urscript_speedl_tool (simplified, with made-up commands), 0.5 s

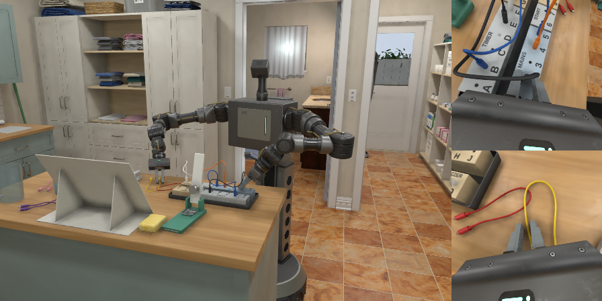R -339 615 1756, 12 75 -65, -98 0 -18, 16. L 72 570 1562, -65 75 16, 24 0 97, 22. Base. Camera 631, 0 25 97, 100 0 0

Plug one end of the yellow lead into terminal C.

right: speedl(in_tool([-0.001, 0.000, -0.001, 0.00, 0.01, 0.00]), a=5)
right: rq_move(237)
left: speedl(in_tool([0.000, 0.001, 0.000, 0.00, 0.00, 0.00]), a=5)
left: rq_move(204)
set_base([0.000, 0.000, 0.000])
